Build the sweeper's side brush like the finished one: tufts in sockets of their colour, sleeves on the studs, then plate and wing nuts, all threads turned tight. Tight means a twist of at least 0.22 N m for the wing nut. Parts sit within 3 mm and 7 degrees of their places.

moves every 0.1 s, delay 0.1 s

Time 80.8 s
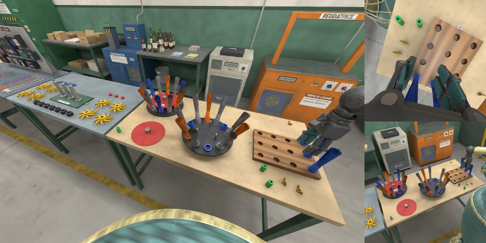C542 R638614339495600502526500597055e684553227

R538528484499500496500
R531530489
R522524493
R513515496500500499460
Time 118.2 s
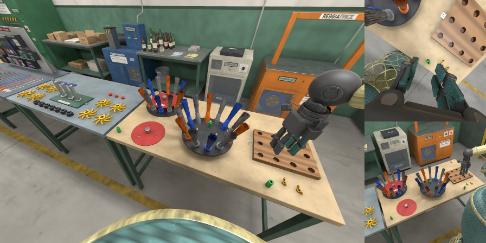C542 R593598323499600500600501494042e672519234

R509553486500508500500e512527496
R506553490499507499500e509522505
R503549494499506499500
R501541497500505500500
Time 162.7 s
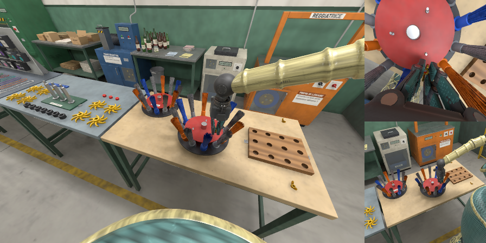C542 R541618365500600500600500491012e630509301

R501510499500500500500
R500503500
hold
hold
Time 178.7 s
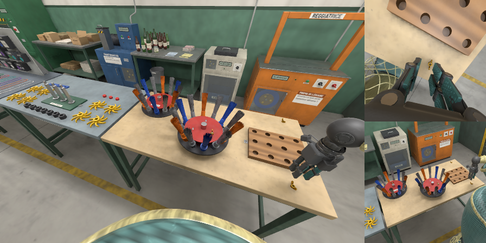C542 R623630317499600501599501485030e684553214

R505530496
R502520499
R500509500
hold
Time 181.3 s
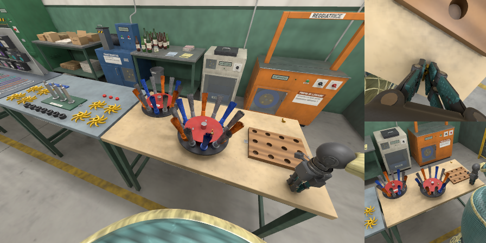C542 R627651314500600500599501486012e685559214

R499467500500498500500
R498459501499496500500
R495452502499495500500
R493448504499494499500
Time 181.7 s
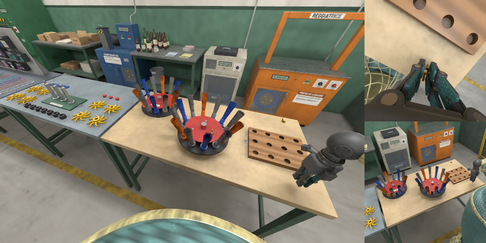C542 R626636314499600500599501490012e685557211

R490447506500493499500e497483506
R486448508500493500500
R481451511499492500500
R476454515499491500500
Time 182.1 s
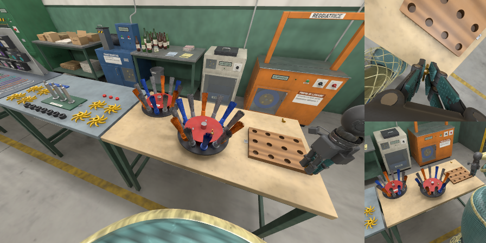C542 R621613317500600501600500500012e684550213

R470459519500491500500
R464466522500491501500
R460475525500491501500
R457483528500491500500e481465546
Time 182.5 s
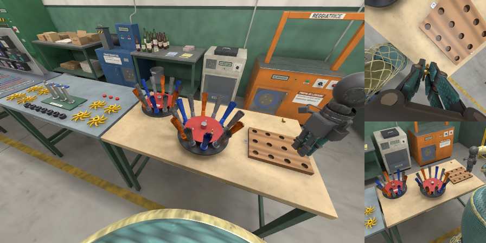C542 R608596325500600500599500514012e679532226

R454489528500491500500
R453493529500490501500
R454495529501490501500
R454497529501490501500
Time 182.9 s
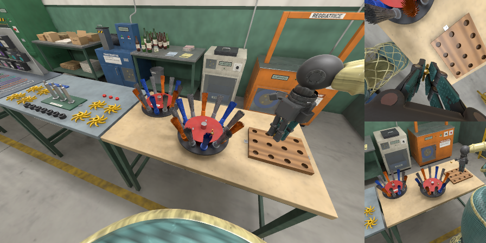C542 R587591337500600499596500529012e669517246

R453498529501490501500
R453499529501490501500e472488548
R453501529500490500500e471491547
R454502530500491501500e468493547
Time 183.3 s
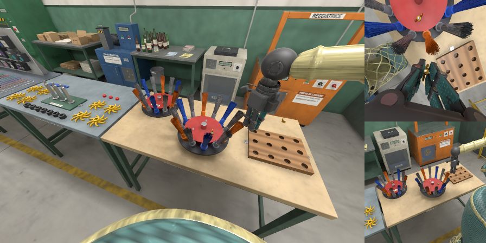C542 R567591350500600500590500543012e656509267

R454503530501491501500e468495543
R454505529501491501500e466497543
R454508528501491500500e465501542
R455511529501491500500
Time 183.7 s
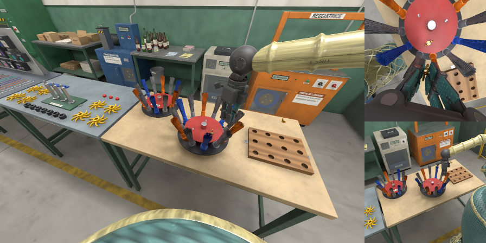C542 R546592362500600499584501555012e640506287

R456518528501492501500
R460525526501493501500
R466535522501493500500
R473542518501493500500
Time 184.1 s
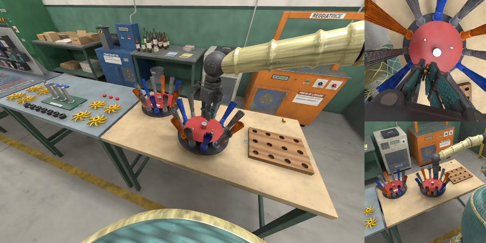C542 R528601373500600499576500565012e625509305

R483544512501494501500
R492542506501495501500
R498533502
R500522500
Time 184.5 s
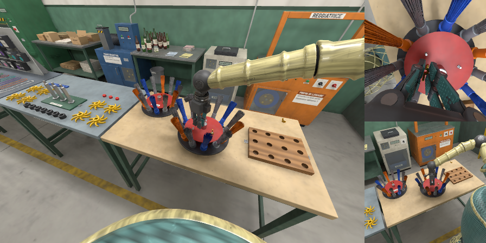C542 R521619377500600500570500571012e617517316

R500511500500500500500
hold
hold
hold
hold
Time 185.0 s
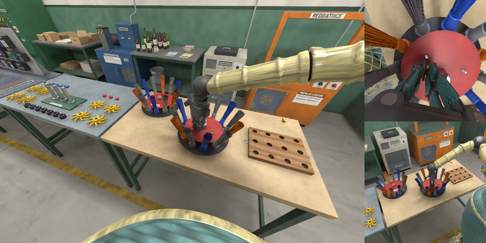C542 R521623377500600500570500571012e616520318

R493500505
R486500509
R485501510
R488500508
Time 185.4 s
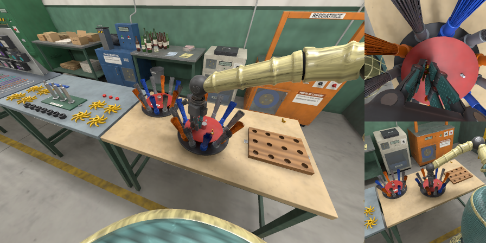C542 R517623380500600500570500571012e613521320

R494500504
R498501501
R499504500
R499505500
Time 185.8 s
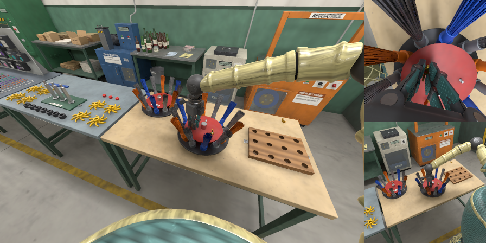C542 R515624382500600500570500571012e610521322

R500506500
R500506499
R500504499
R500501500
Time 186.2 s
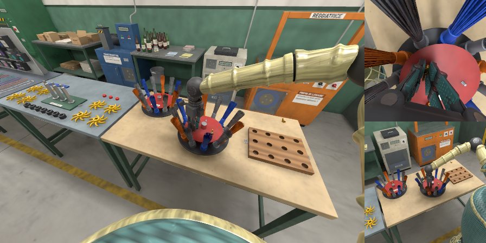C542 R514626381500600500570500571012e610523323

hold
hold
R500500500500519500500
R500500500500537500500
R500500500500544500500
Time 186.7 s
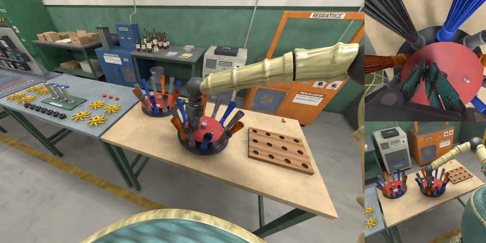C542 R514626382499600500583501556012e609522323

R500500500500545500500
R500499500500545500500
R500499500500541500510
R500499500500525499508
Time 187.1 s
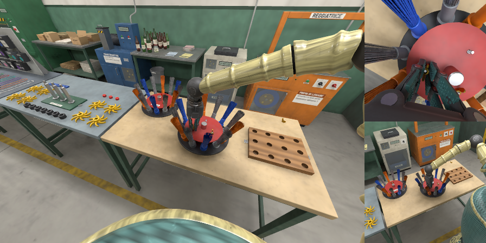C542 R514626382499600500600501493012e604514321

R500499500500509499500
hold
R500499500500498500500
R500490499500493500500
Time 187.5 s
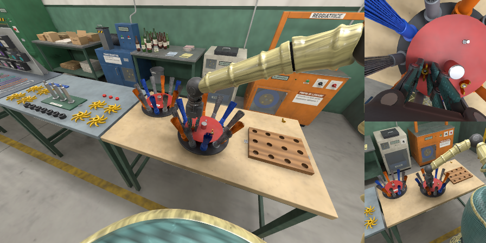C542 R514626382500600500598500478020e602511320

R498482501500487500480
R489485511500485500500
R481495520500487500500
R484505516500492500500
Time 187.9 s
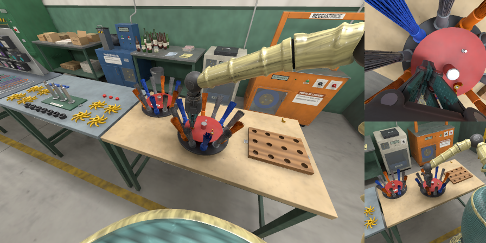C542 R511621385500600500600500496000e602512321

R494508506
R500507499
R501504499
R500503501
